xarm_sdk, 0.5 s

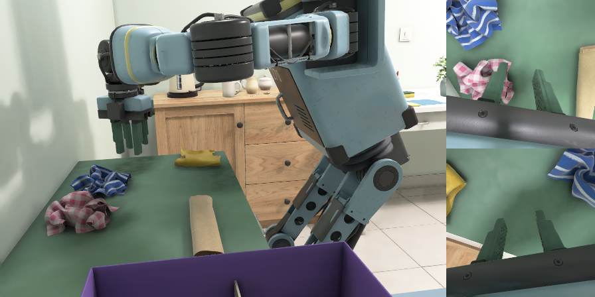R 531 -11 867, -1 -1 -100, 77 64 -1, 41. L 522 217 913, 0 0 -100, -91 42 -1, 36. Base. Camera 393 1085 1153, -10 -95 -28, -99 11 -4
right.set_servo_cartesian([531.2, -10.9, 867.1, -179.2, 0.2, 129.9])
right.set_gripper_position(320)
left.set_servo_cartesian([522.3, 217.4, 912.6, -179.7, -0.1, -114.7])
left.set_gripper_position(279)
base.move(0.0, 0.0, 0.0)

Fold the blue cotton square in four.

right.set_servo_cartesian([561.3, 62.2, 849.4, -179.6, 0.0, 138.1])
right.set_gripper_position(258)
left.set_servo_cartesian([537.1, 265.9, 914.4, -180.0, 0.2, -133.4])
base.move(0.1, 0.1, 0.0)
